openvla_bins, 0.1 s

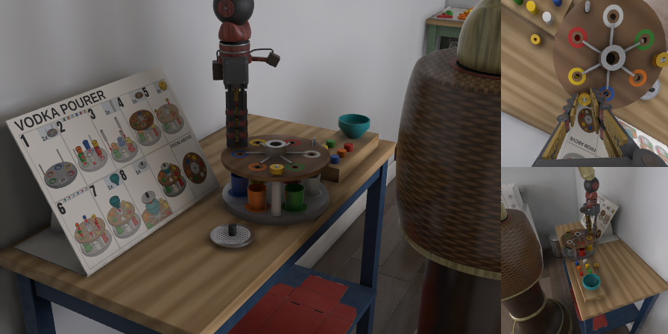R -30 -70 1366, 1 91 40, 6 40 -91, 25. Camera 1448, -1 -91 -41

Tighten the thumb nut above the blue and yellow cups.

128 128 128 128 151 138 34
